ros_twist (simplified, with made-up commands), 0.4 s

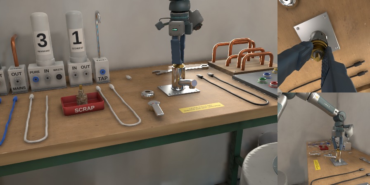R 545 154 115, 5 -4 -100, 84 -54 6, 23. Camera -400 479 360, 92 -16 -35, -19 -98 -3

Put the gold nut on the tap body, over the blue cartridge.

twist: {linear: {x: -0.005, y: -0.004, z: 0.000}, angular: {x: -0.01, y: 0.01, z: -0.65}}
gripper: {position: 0.041}
